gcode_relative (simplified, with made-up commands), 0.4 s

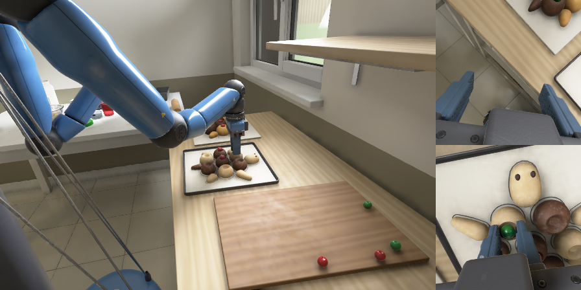R 597 -99 49, 0 0 -100, -55 -84 0, 25. L 438 252 173, 52 5 -85, 10 -100 0, 94. Base. Camera 12 -675 459, 59 68 -43, 74 -67 -6

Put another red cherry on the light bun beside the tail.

T1 G91 G1 X-4.0 Y-9.1 Z26.3 A0.0 B0.0 C0.0 S29.5
